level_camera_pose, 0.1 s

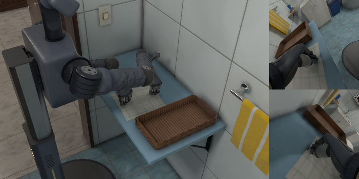R 120 1119 1300, 0 100 0, 62 0 -78, 0, tips 15 38 126, 21 52 126, 4 52 126, -12 47 121, -27 49 109. L -67 1119 1200, -1 100 0, -60 0 80, 0, tips 14 -42 126, 21 -51 126, 4 -48 126, -13 -47 122, -28 -49 109. Base. Camera 1152, 0 65 76, 100 0 0
R530780575500600500562500422000t500500500i500500500m500500500r500500500l500500500 L483780550499600500440500580000t500500500i500500500m500500500r500500500l500500500 B500500500

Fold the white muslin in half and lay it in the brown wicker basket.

R530776575500600500562500422000t501511497i499494498m500497498 L483777550t501490497i499507498m500502499
